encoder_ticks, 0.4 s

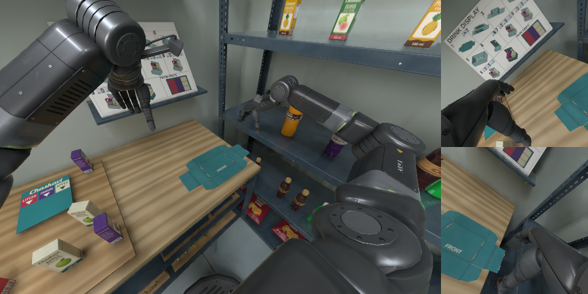R joints 63 83 -49 97 83 -66 12, 473 -474 185, 0 5 -100, 100 4 0, 96, tips 15 -12 123, 21 106 124, 4 106 125, -13 107 122, -28 104 102. L joints 99 -3 -60 78 52 -110 66, 497 -85 340, 0 0 -100, -100 0 0, 96, tips 15 12 123, 21 -106 124, 4 -106 125, -13 -107 122, -28 -104 102. Torso joints 311. Base. Head -34 40. Camera 77 -51 550, 62 -43 -66, -56 -83 1
2764,2987,1489,3150,2995,1302,2183,96,15,-12,123,21,106,124,4,106,125,-13,107,122,-28,104,102,3174,2015,1366,2933,2640,795,2795,96,15,12,123,21,-106,124,4,-106,125,-13,-107,122,-28,-104,102,311,0,0,2048,1663,2499

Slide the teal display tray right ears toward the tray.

2812,2951,1410,3142,2955,1321,2175,96,15,-12,123,21,106,124,4,106,125,-13,107,122,-28,104,102,3177,2014,1368,2931,2641,793,2794,96,15,12,123,21,-106,124,4,-106,125,-13,-107,122,-28,-104,102,309,0,0,2048,1663,2499
